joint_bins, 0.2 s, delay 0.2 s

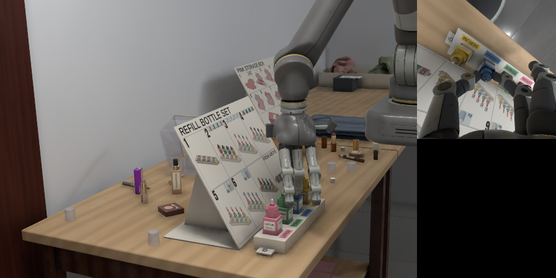R joints -87 26 -34 129 18 38 -99, 282 343 96, -1 0 -100, -51 86 0, 22, tips 0 -24 175, 30 97 175, 0 21 178, -30 98 175. Torso joints 748. Base. Camera -167 1629 543, 45 -86 -24, -89 -46 -3

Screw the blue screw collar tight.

128 128 128 128 128 128 128 55 128 125 128 128 134 125 128 131 128 128 133 125 128 128 128 128
